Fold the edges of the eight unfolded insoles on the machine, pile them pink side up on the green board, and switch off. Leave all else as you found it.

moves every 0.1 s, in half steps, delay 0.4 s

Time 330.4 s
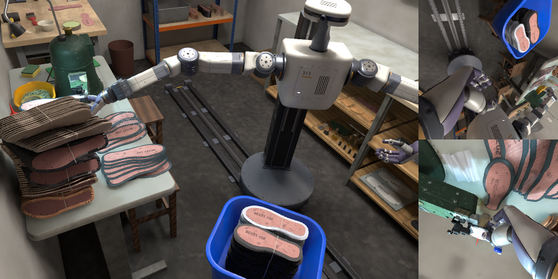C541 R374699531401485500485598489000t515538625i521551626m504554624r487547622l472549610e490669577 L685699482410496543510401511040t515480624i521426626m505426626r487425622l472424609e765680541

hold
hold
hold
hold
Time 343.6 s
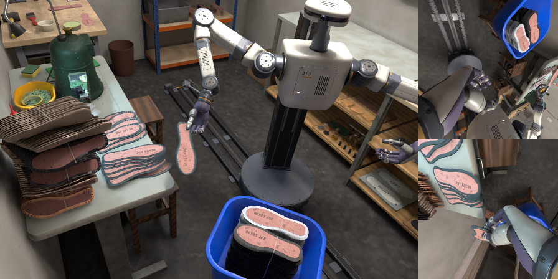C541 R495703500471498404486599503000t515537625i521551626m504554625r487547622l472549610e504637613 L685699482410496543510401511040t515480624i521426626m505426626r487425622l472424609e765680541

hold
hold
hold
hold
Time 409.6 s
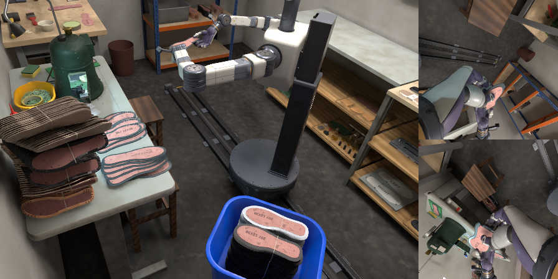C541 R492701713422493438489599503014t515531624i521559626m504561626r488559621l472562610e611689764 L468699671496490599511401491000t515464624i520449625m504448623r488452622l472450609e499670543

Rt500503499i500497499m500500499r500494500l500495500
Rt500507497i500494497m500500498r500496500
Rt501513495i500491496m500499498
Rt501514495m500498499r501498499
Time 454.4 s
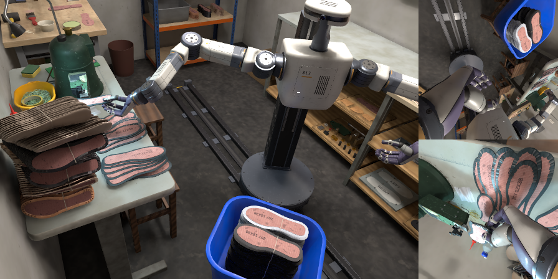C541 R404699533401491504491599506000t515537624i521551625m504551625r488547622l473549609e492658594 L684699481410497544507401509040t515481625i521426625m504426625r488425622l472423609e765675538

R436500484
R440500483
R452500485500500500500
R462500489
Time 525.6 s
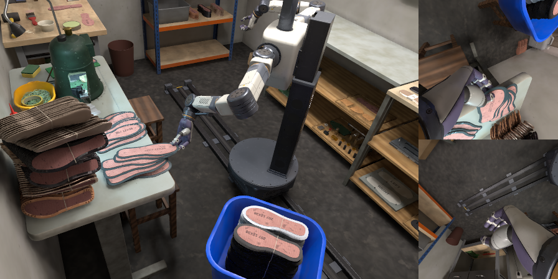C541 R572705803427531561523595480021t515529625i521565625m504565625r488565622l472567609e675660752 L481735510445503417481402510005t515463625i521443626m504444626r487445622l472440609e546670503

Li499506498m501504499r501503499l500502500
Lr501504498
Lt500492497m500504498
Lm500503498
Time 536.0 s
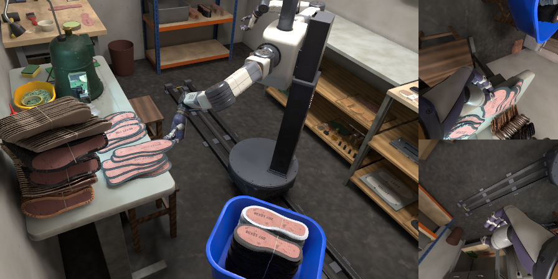C541 R572705803427531561523595480021t515529625i521565625m504565625r488565622l472567609e675660752 L475737522452492412486402516000t515461625i521447626m504448626r487449622l472446609e525671514

Lt501491497m500503499
Li499506498
hold
hold
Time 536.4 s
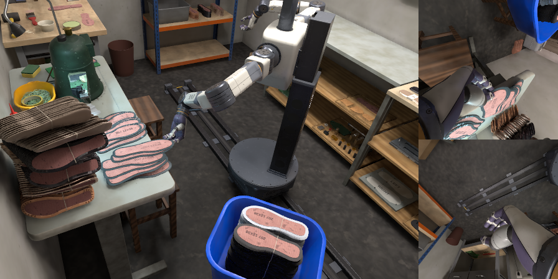C541 R572705803427531561523595480021t515529625i521565625m504565625r488565622l472567609e675660752 L475737522453492412486402516000t515460624i521447625m504448625r487453621l472450609e525671514

hold
hold
hold
hold
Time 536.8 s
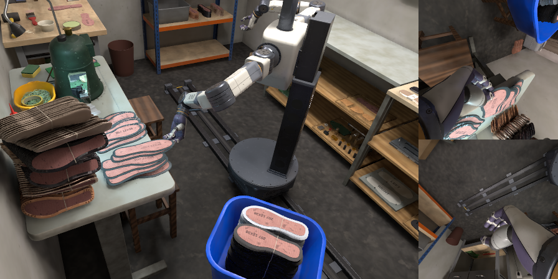C541 R572705803427531561523595480021t515529625i521565625m504565625r488565622l472567609e675660752 L475737522453492412486402516000t515460624i521447626m504448625r487453621l472451609e525671514

hold
hold
hold
hold
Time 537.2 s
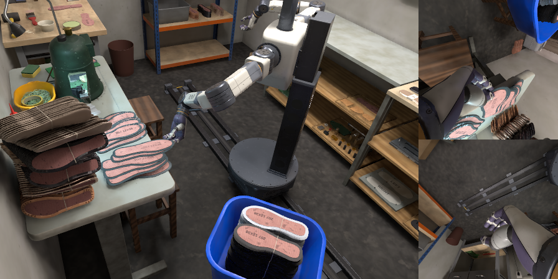C541 R572705803427531561523595480021t515529625i521565625m504565625r488565622l472567609e675660752 L475737522453492412486402516000t515460624i521447626m504448625r487453621l472451609e525671514

hold
L497500508500496500500
L495500515500492500500
L493500521500490500500
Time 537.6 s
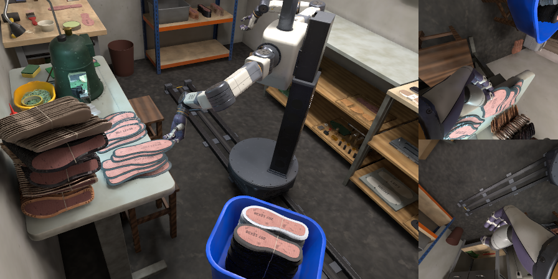C541 R572705803427531561523595480021t515529625i521565625m504565625r488565622l472567609e675660752 L475737522453492412486402516000t515460624i521447626m504448625r487453621l472451609e525671514

L493500521500490500500
L493500521500490500500
L493502521500490500500
L493502521500490500500
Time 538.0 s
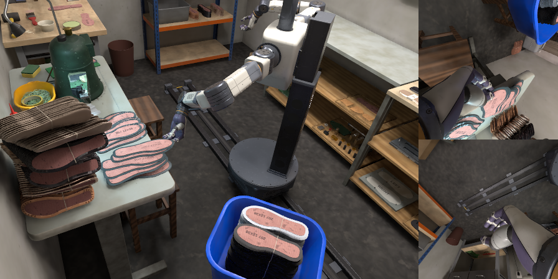C541 R572705803427531561523595480021t515529625i521565625m504565625r488565622l472567609e675660752 L474737523455492411486402516000t515460624i521447626m504448625r487453621l472451609e523671515

L492500518500490500500
L495500513
L498500506
hold
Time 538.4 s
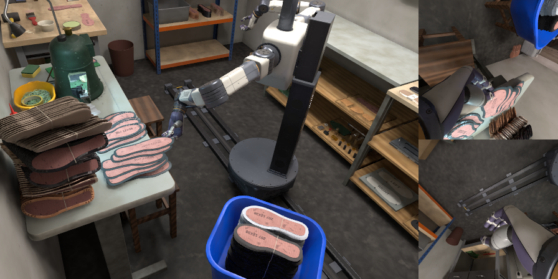C541 R572705803427531561523595480021t515529625i521565625m504565625r488565622l472567609e675660752 L473737527461492408485402515000t515460624i521447626m504448625r487453621l472451609e518672520

hold
hold
hold
hold
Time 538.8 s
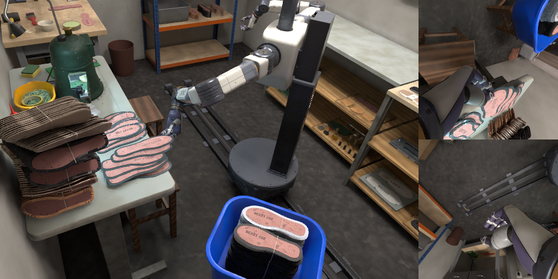C541 R572705803427531561523595480021t515529625i521565625m504565625r488565622l472567609e675660752 L472738530465492407484402514000t515460624i521447626m504448625r487453621l472451609e515672522

hold
hold
hold
hold
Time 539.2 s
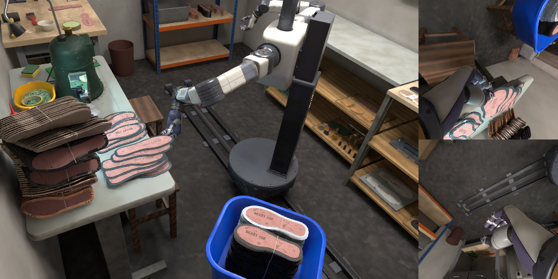C541 R572705803427531561523595480021t515529625i521565625m504565625r488565622l472567609e675660752 L472738530465492407484402514000t515460624i521447626m504448625r487453621l472451609e515672522

hold
hold
hold
hold
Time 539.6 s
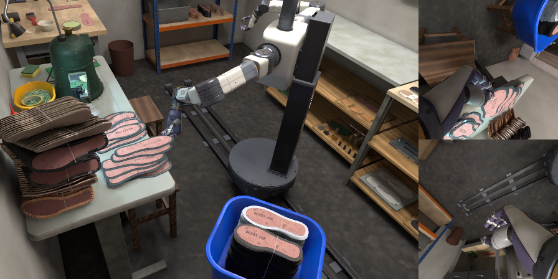C541 R572705803427531561523595480021t515529625i521565625m504565625r488565622l472567609e675660752 L472738530465492407484402514000t515460624i521447626m504448625r487453621l472451609e515672522

hold
Lt501493498
Lt500497499i500502499m500501499
Lt500501500i500499500m500499500r500499500l500499500
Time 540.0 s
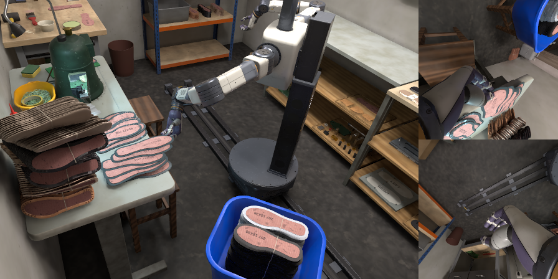C541 R572705803427531561523595480021t515529625i521565625m504565625r488565622l472567609e675660752 L472738530465492407484402514000t515460624i521447626m504448625r487453621l472451609e515672522

Lt500503500i500497500m500497500r500497500l500497500
Lt500505500i500495500m500495500r500494500l500495500
Lt500512500i500487500m500488500r499484501l499483501
Lt500509500i500489500m500489500r500487500l500488500
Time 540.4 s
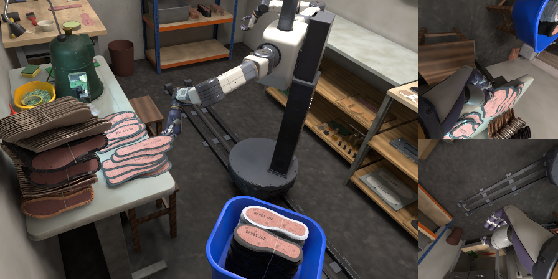C541 R572705803427531561523595480021t515529625i521565625m504565625r488565622l472567609e675660752 L472738530465492407484402514000t515460624i521447626m504448625r487453621l472451609e515672522

Li500493500r501492499
Lr501494500l501495499
hold
Ll500497500
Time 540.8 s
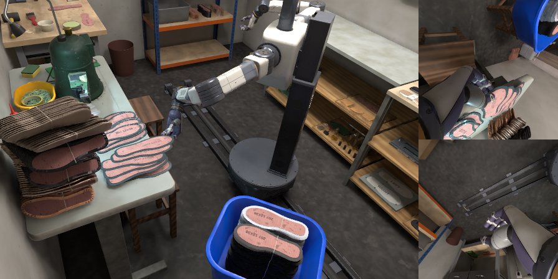C541 R572705803427531561523595480021t515529625i521565625m504565625r488565622l472567609e675660752 L472738530465492407484402514010t515466624i521441626m503442625r487446622l472443609e515672522

hold
hold
hold
L501500498
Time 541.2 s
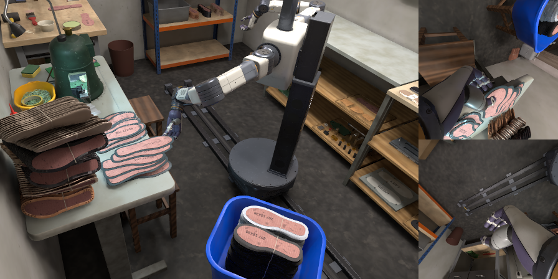C541 R572705803427531561523595480021t515529625i521565625m504565625r488565622l472567609e675660752 L472738530465492407484402514023t515472624i521434626m503434625r488434622l472433609e515672522

L496498488503506497500
L491496476508514494500
L490494467511520493500
L492494468511520493500
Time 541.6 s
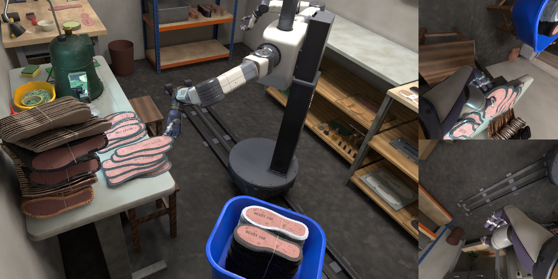C541 R572705803427531561523595480021t515529625i521565625m504565625r488565622l472567609e675660752 L472738530465492407484402514023t515472624i521434626m503434625r488434622l472432609e515672522

L495496477508514496500
hold
L498500499500502500500
hold
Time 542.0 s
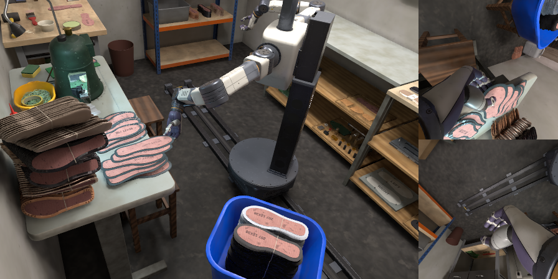C541 R572705803427531561523595480021t515529625i521565625m504565625r488565622l472567609e675660752 L471737526458498409482402511023t515472624i521434626m503434625r488434622l472432609e520671518

hold
L500500500
hold
hold
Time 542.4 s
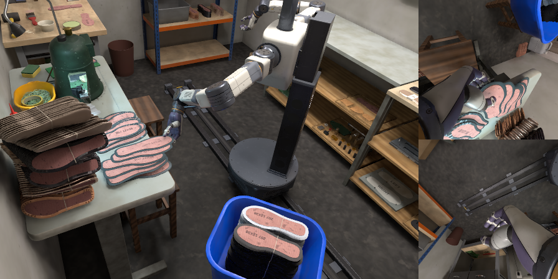C541 R572705804427531561523595480021t515529625i521565625m504565625r488565622l472567609e675660752 L470737523452501412481402509023t515472624i521434626m503434625r488434622l472432609e525670514

hold
hold
hold
L500502500502500501500t500495500i500506500m501505500r500505500l500505500
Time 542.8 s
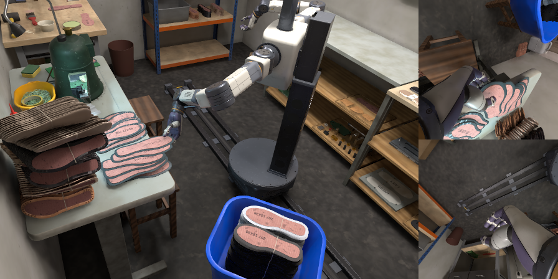C541 R572705803427531561523595480021t515529625i521565625m504565625r488565622l472567609e675660752 L470737523452501412481402509023t515472624i521434626m503434625r488434622l472432609e525671514

L501502503504500501500
Li500506500m500505500r500506500l500505500
Lt500496500i500506500m500505500r500506500l501505500
Li500506500m500505500r500506500l501505500
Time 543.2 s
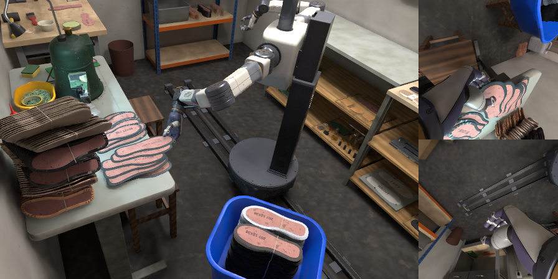C541 R572705803427531561523595480021t515529625i521565625m504565625r488565622l472567609e675660752 L470737523452501412481402509023t515472624i521434626m503434625r488434622l472432609e525671514

Lt500497500i500506499m500505500r500506500l500505500
Lt499496500i500506499m500505500r500506500l500504500
Lm500505500r500505500l500504500
Li499500500m500504500l500504500
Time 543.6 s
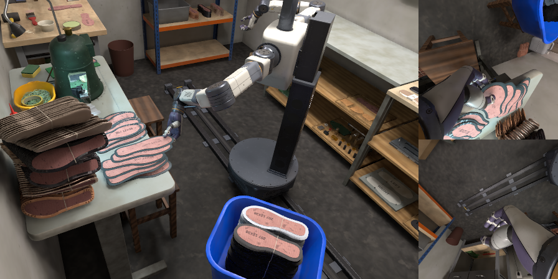C541 R572705803427531561523595480021t515529625i521565625m504565625r488565622l472567609e675660752 L470737524452502412482402507010t515466624i521442626m504441625r488442622l472439609e525670514

Lt501496498i499502499m500500499r500503499l500505500
Lt501490497i499505498m500500499
Lt502487495i500508497m500501498
Lt501488496
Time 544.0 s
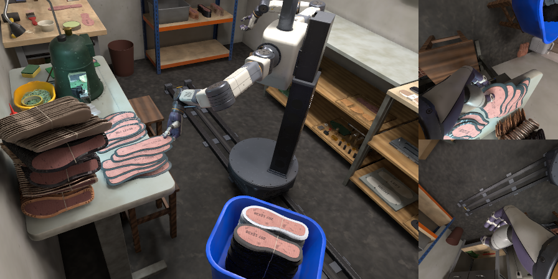C541 R572705803427531561523595480021t515529625i521565625m504565625r488565622l472567609e675660752 L470737524452502412482402508002t515464625i521447626m504447625r488448622l472445609e525670514

Lt501488496i500508497m500503499r500502499l500501500
hold
hold
hold
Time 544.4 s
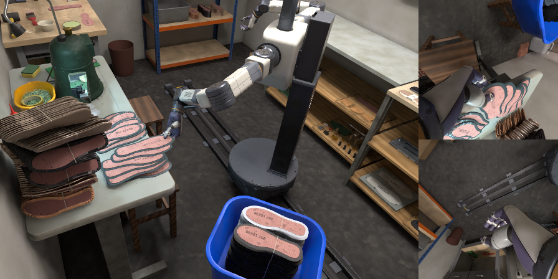C541 R572705803427531561523595480021t515529625i521565625m504565625r488565622l472567609e675660752 L470737524452502412482402508000t515462624i521447625m504447625r487450622l472449609e525670514

hold
hold
L500476506
L497448516
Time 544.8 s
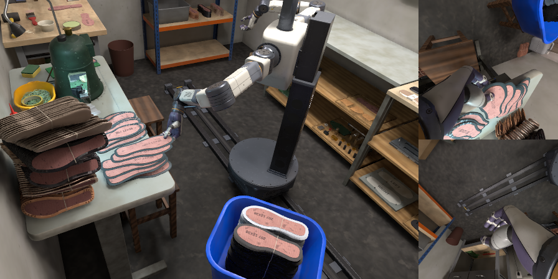C541 R572705803427531561523595480021t515529625i521565625m504565625r488565622l472567609e675660752 L470737524452502412482402508000t516462624i521447625m504448625r487450621l472450609e525670514

L491426526
L484420535
L468418538500502500500
L455420537499504502500
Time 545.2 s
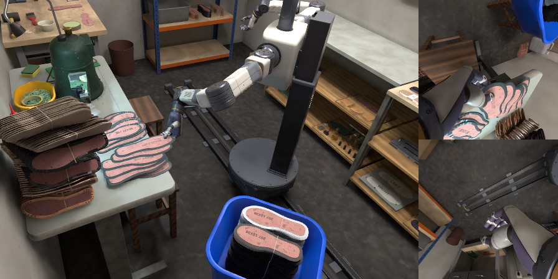C541 R572705803427531561523595480021t515529625i521565625m504565625r488565622l472567609e675660752 L470736524452502412481402508000t516462624i521447625m504448625r487450621l472450609e526670514

L441432530499506504500
L424440522499510504500e468482525
L411452513499514504500e469482527
L404460507498516506500e472486524
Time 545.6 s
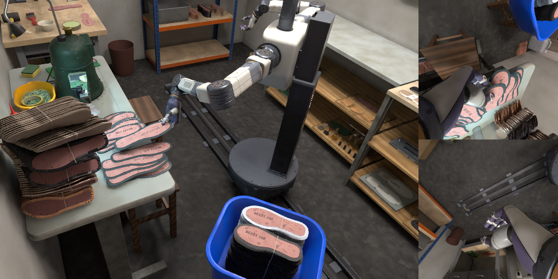C541 R572705803427531561523595480021t515529625i521565625m504565625r488565622l472567609e675660752 L465718531451503413481402507000t515462624i521447625m504448625r487450621l472450609e524668515

L399464505500518506500e475488523
L399464503500518506500e474486525
L397462504500518506500
L406466503501518504500
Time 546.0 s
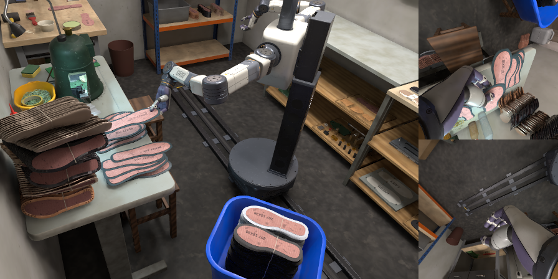C541 R572705803427531561523595480021t515529625i521565625m504565625r488565622l472567609e675660752 L449707535445501417484402509000t515462624i521448625m504448625r487450621l472450609e518665520

L437476504
L476490502499506502500
hold
hold
